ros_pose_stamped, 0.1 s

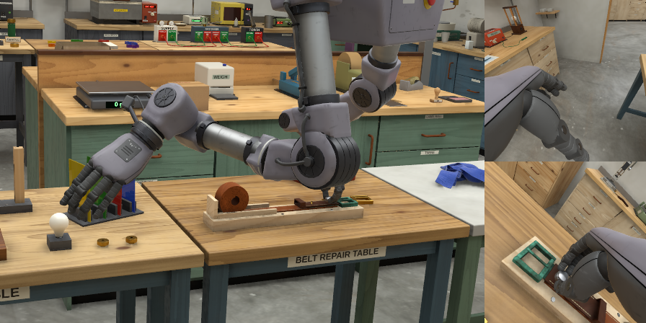R 302 -458 57, 0 0 -100, -93 36 0, 16, tips 15 31 124, 22 62 126, 5 63 125, -12 43 56, -28 40 51. L 328 412 248, 48 9 -87, 17 -98 0, 96, tips 15 12 123, 26 -105 124, 5 -106 125, -16 -106 122, -40 -102 103. Base. Camera -661 1327 682, 56 -79 -26, -80 -59 6
right_pose: {position: {x: 0.3022, y: -0.4577, z: 0.0573}, orientation: {x: -0.564, y: 0.826, z: 0.000, w: 0.002}}
right_gripper: {position: 0.0163}
right_thumb: {thumb_x: 0.0148, thumb_y: 0.0308, thumb_z: 0.1244}
right_index: {index_x: 0.0218, index_y: 0.0618, index_z: 0.1256}
right_middle: {middle_x: 0.0050, middle_y: 0.0625, middle_z: 0.1254}
right_ring: {ring_x: -0.0118, ring_y: 0.0426, ring_z: 0.0557}
right_little: {little_x: -0.0277, little_y: 0.0399, little_z: 0.0513}
left_pose: {position: {x: 0.3279, y: 0.4123, z: 0.2475}, orientation: {x: -0.964, y: -0.084, z: -0.250, w: 0.023}}
left_gripper: {position: 0.0960}
left_thumb: {thumb_x: 0.0150, thumb_y: 0.0120, thumb_z: 0.1231}
left_index: {index_x: 0.0259, index_y: -0.1054, index_z: 0.1244}
left_middle: {middle_x: 0.0050, middle_y: -0.1062, middle_z: 0.1253}
left_ring: {ring_x: -0.0161, ring_y: -0.1064, ring_z: 0.1217}
left_little: {little_x: -0.0397, little_y: -0.1020, little_z: 0.1032}
base: {forward: 0.0000, left: 0.0000, turn_left: 0.000}

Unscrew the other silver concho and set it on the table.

right_pose: {position: {x: 0.3029, y: -0.4584, z: 0.0593}, orientation: {x: -0.563, y: 0.826, z: -0.001, w: 0.002}}
right_gripper: {position: 0.0145}
right_thumb: {thumb_x: 0.0148, thumb_y: 0.0298, thumb_z: 0.1244}
right_index: {index_x: 0.0218, index_y: 0.0618, index_z: 0.1266}
right_middle: {middle_x: 0.0050, middle_y: 0.0625, middle_z: 0.1264}
right_ring: {ring_x: -0.0116, ring_y: 0.0427, ring_z: 0.0556}
right_little: {little_x: -0.0275, little_y: 0.0400, little_z: 0.0512}
left_pose: {position: {x: 0.3282, y: 0.4122, z: 0.2476}, orientation: {x: -0.964, y: -0.084, z: -0.250, w: 0.023}}
base: {forward: 0.0000, left: 0.0001, turn_left: 0.000}
